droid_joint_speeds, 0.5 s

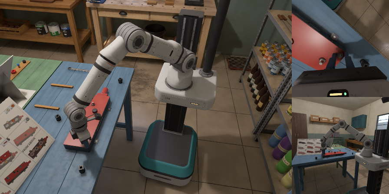R joints 35 50 84 0 46 5, 566 -361 55, 0 0 -100, 64 76 0, 27. Torso joints 551. Base. Camera 1042 67 898, -70 -19 -68, -27 96 1

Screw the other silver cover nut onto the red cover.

[0.00, 0.00, 0.00, 0.00, 0.00, -0.49, 0.75, 0.000, 0.000, 0.000, 0.000]
